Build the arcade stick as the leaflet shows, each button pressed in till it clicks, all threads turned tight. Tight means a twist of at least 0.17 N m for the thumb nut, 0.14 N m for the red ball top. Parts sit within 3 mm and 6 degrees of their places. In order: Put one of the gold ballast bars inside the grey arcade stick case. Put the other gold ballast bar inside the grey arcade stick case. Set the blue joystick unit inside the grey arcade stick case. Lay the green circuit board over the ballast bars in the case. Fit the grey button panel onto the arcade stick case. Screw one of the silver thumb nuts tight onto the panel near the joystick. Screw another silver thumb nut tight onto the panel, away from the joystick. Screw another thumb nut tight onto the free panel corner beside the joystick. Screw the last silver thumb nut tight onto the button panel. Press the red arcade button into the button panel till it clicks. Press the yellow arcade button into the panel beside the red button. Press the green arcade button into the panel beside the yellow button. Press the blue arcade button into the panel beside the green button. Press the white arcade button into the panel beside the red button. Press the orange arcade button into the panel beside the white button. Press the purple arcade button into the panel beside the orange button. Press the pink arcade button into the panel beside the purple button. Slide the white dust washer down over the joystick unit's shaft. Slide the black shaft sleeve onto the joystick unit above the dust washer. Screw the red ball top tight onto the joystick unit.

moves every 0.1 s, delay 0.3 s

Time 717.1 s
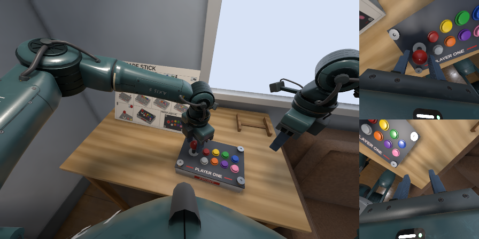C544 R571580308501600500578499562045e629526259 L512604323499600501562501421044e443525312

L500500500500440500500e504491498
L500500500500440500500
L500500500500441500500
L500500500500440500500
L500500500500447500483
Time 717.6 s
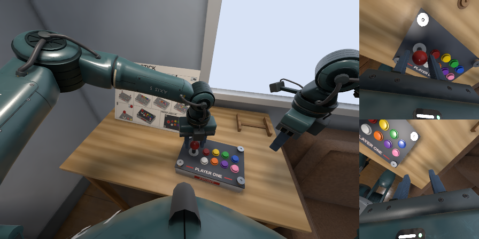C544 R571580308501600500578499562045e629526259 L512604323499600501599501516044e444522311

L500500500500488500500
L500500500500531500500
L500500500500555500500
L500500500500559500500e497507502
L500501500499559500494
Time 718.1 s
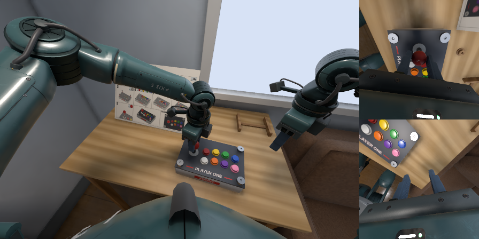C544 R571580308501600500578499562045e629526259 L512603323499600501556500583033e446518310

L500501499500560500500
L499500499500560500500
L499500499500560500500
L499500500499559501500
L499501500500560501500e501505501
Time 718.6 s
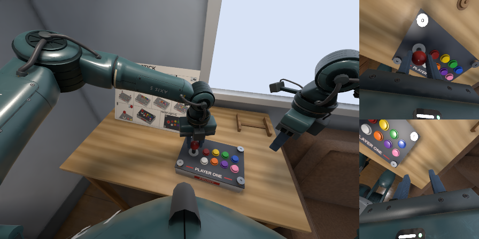C544 R571580308501600500578499562045e629526259 L513604323499600501600501496032e444523311

L499501500500560501500
L499500499500559500500
L499500500500559500500
L499500500500560500500
L499500500500560501500
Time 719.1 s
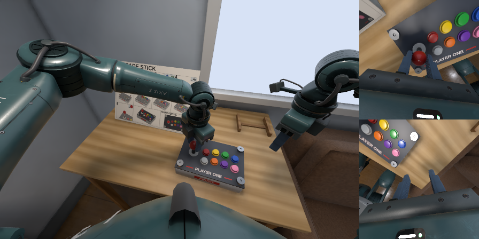C544 R571580308501600500578499562045e629526259 L513604323499600501545501411032e442526312

L499500499500560501500e500502500
L499500499500560501500
L499500499500560501500
L499500500500560501500
L498500500499560501500
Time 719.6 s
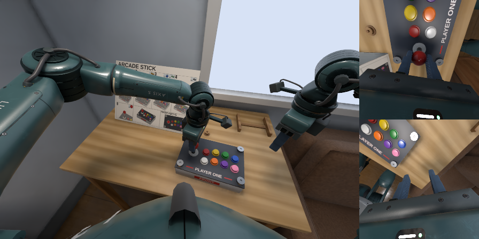C544 R571580308501600500578499562045e629526259 L513604323500600501444501417032e441529312

L498500500500559501500e500500500
L498500500500560501500
L499500500501560502500
L499500501501555502500
L499500501501536501500
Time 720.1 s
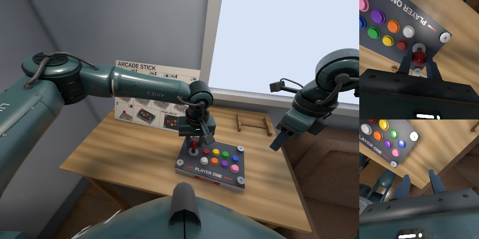C544 R571580308501600500578499562045e629526259 L512603323501600500400501509032e440531312

L499500501500515501500
hold
hold
L499500501501476501512
L499500501500452501500
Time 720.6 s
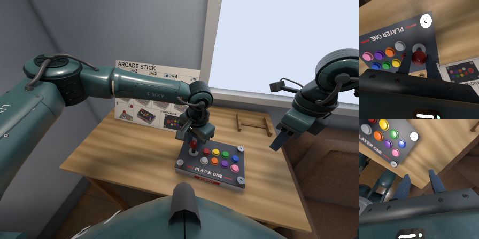C544 R571580308501600500578499562045e629526259 L512604323500600500433500574032e440532313

L500500500500441500500
L501500499500439500500
L501500499500439500500e503494500
L501500500500440500500
L501500500500440500500
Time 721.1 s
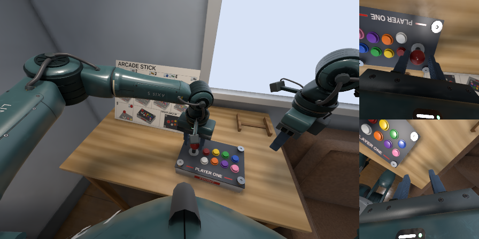C544 R571580308501600500578499562045e629526259 L512604323499600500405499530044e440531312

L500500499500440500500
L500499500500439500500
L500500500500440500500e502494499
L501500501500439500500
L501500500500439500500
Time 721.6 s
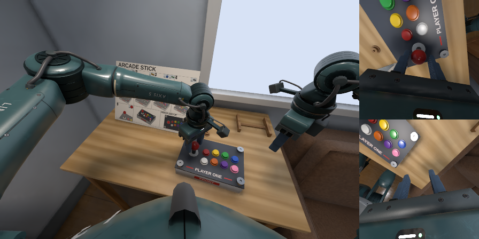C544 R571581308501600500578499562045e629527259 L512605323499600500429500429044e441530312

L500500500500440500500
L500500500500440500500
L500500500500440500500e503492499
L500500500500439500500
L500500500500439500500
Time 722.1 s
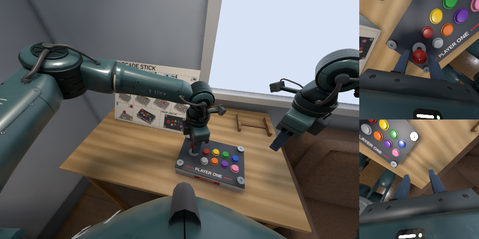C544 R571580308501600500578499562045e629526259 L512604323499600500528501404044e442527312

L500501500500440500500
L500501500500440500500
L500500500500440500500
L500499500500440500500
L499500500500439500500e505488497
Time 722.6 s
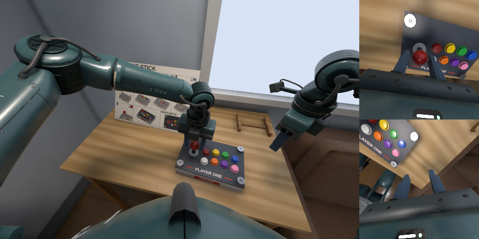C544 R571580308501600500578499562045e629526259 L513604323499600500598501479044e443524312

L499500500500440500500
L500500500500448500483
L500500500500487500500
L500500500500531500500
L500500500500556500500
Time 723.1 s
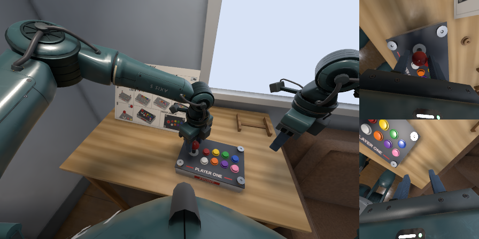C544 R571580308501600500578499562045e629526259 L512604323499600501565500576044e445519310

L500500500500560500500
L500500500500560501493
L500500500500561501504
L500500499500561500500
L499500499499560500500
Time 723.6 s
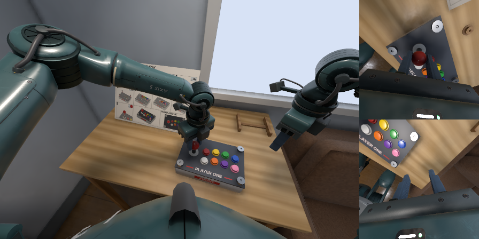C544 R571580308501600500578499562045e629526259 L512604323499600501585500552033e444521311

L499500499500561501500
L499500500500560501500e501505501
L499500500500560501500
L499500500500557501500
L499500500500545501500
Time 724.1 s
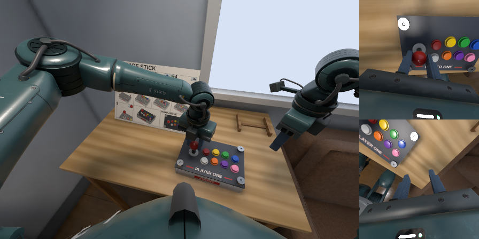C544 R571580308501600500578499562045e629526259 L513604323500600501580501440033e442526312

L499500500500530500500
L499500500500522500500
L499500500500520501500
L500500500500520501500
L500500500500522501500
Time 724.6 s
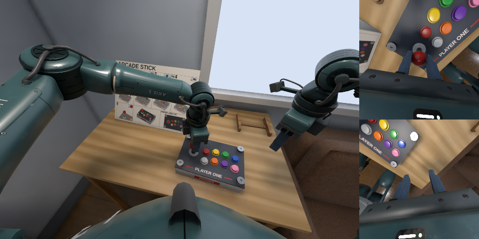C544 R571580308501600500578499562045e629526259 L513604323499600501511501401033e442528312

L499500500500535500500e500499500
L499500500500551500500
L499500500500558500500
L499500500500560501500
L499500500500560501500
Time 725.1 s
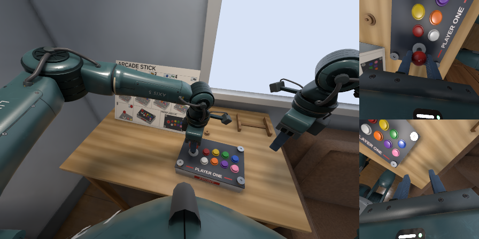C544 R571580308501600500578499562045e629526259 L513604323500600501463500407033e441529312

L499500500500560501500
L498500500500560501500
L498500500500561501500e501500500
L498500500500561501500
L499500500501557502500
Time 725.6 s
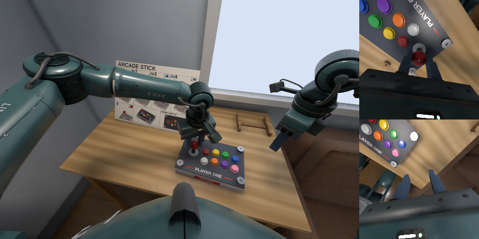C544 R571580308501600500578499562045e629526259 L513604323500600501401500485033e440531312

L499500500501537502500
L499499500501515502500
hold
L499499501500500501500
hold
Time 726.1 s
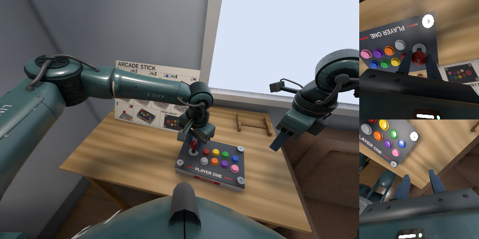C544 R571580308501600500578499562045e629526259 L512604323500600500431500572033e440532313

hold
L499500501501476501511
L499500500501452501500
L500499500500440501500
L501499500500440500500
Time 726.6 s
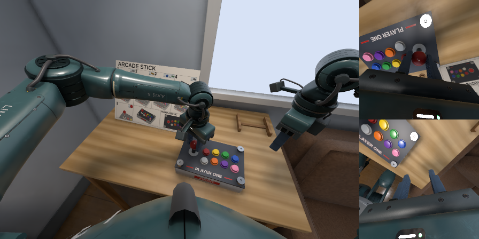C544 R571580308501600500578499562045e629526259 L512604323500600500433500574033e440532313

L501500500500441500500e502495500
L501500499500441500500
L501500500500440500500
L500501500500439500500
L500500500500440500500e501494499
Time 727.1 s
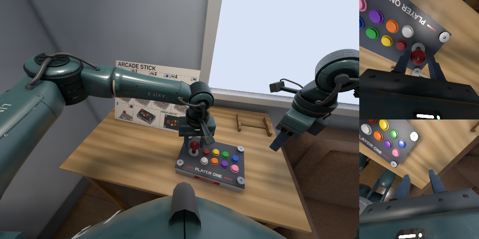C544 R571580308501600500578499562045e629526259 L512604323499600501401499488044e441531312

L500500500500440500500
L501499500500441500500
L500500500500441499500
L500500500500441499500
L500500500500440500500e502493499
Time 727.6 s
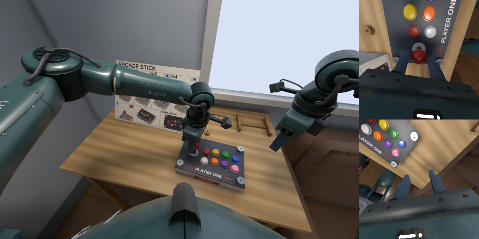C544 R571580308501600500578499562045e629526259 L512604323499600501463500407044e442528312

L501500501500441500500
L500500501500440500500
L500501500500440500500
L500500500500440500500
L500500500500440500500
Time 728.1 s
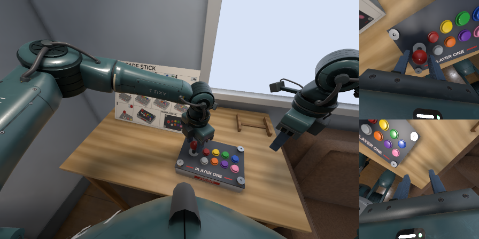C544 R571580308501600500578499562045e629526259 L513604323499600501562501422044e443526312

L499500500500441500500e503490498
L500500500500441500500
L500500500500441500500
L500500500499440500500
L499500500500449500483
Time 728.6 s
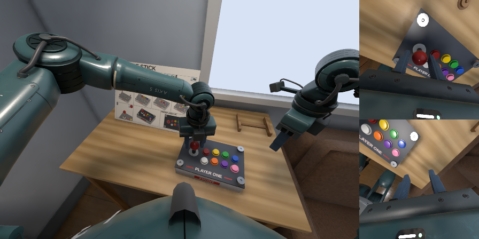C544 R571580308501600500578499562045e629526259 L512604323499600501599501516044e444523311

L500500500500487500500
L500500499500530500500
L500500500500555500500
L500500499500560500500
L500500499500560500493
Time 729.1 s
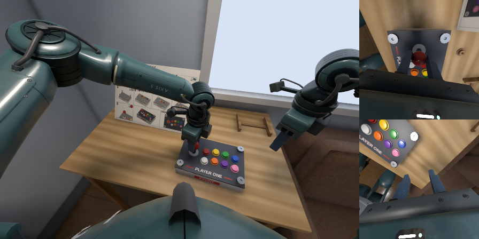C544 R571580308501600500578499562045e629526259 L512604323499600501556500583034e445519311

L500500499499559500504e499505501
L500500500500560501500
L500500500500560501500
L499500500500559500500
L499500500500559500500
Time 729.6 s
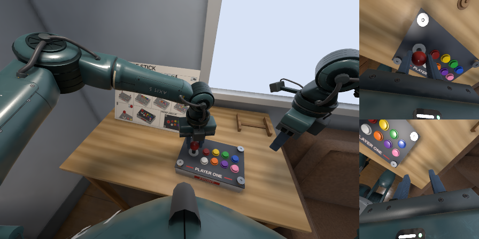C544 R571580308501600500578499562045e629526259 L513604323500600501600501496033e443523311

L499500500500560500500
L499500500500559500500
L500501500500560500500
L500501500500560500500e499501500
L499500500500559501500
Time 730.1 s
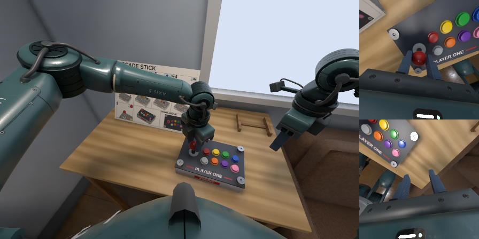C544 R571580308501600500578499562045e629526259 L513604323500600501554501416033e442527312

L499500500500559500500
L499500499500559500500
L499500499500560500500
L499501499500560501500
L499500500500559501500
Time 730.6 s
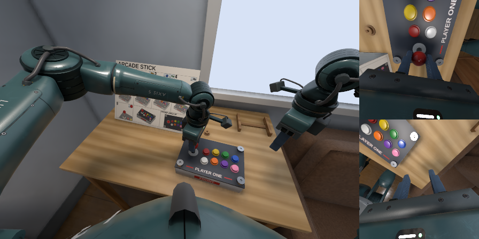C544 R571580308501600500578499562045e629526259 L512604323499600501453500412033e441529312

L499500500500560501500
L499500500500560502500e502500500
L499500500500560502500
L499500501500556501500
L499500501500537501500
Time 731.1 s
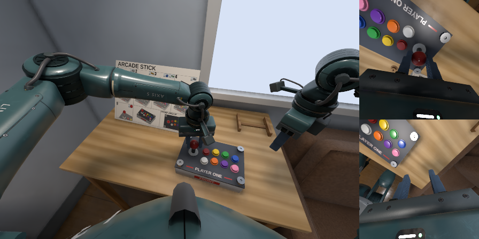C544 R571580308501600500578499562045e629526259 L512604323501600501400500508033e440532312

hold
L499500501501502501500
hold
L499499501501496500511
L499499501501476500500
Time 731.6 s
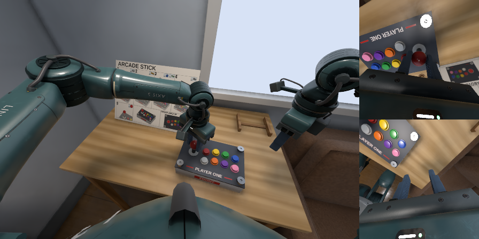C544 R571580308501600500578499562045e629526259 L512604323499600500433500574033e440532313

L500499501500455501500
L501500499500443501500
L501500499500441500500e503495500
L500500499500441500500
L500500500500440500500
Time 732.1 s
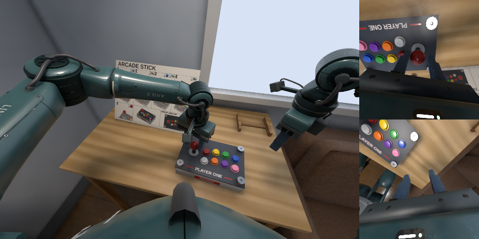C544 R571580308501600500578499562045e629526259 L512604323499600500413499549044e440532313

L500501500500440500500
L501500500500440500500
L500500500500440500500e501493499
L500500500500441500500
L501500500500440500500
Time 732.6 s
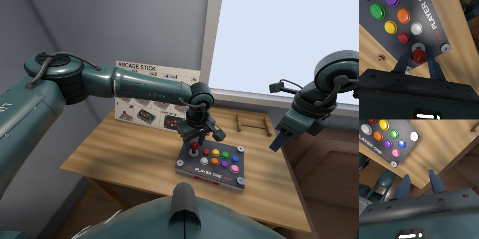C544 R571581308501600500578499562045e629526259 L512605323499600501414499448044e441531312

L501500500500441500500
L500500500500440500500
L500500500500441500500
L500500500500440500500
L500500501500440500500e503492499
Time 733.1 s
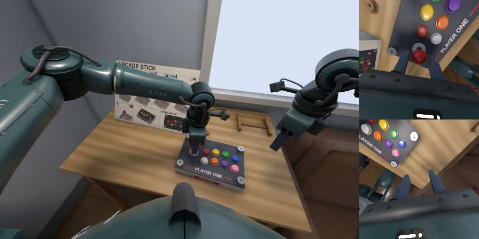C544 R571580308501600500578499562045e629526259 L513604323499600500504500400044e442528312

L500501500500441500500
L500500500500441500500
L500500500500440500500
L500500500500440500500
L500500500500441500500
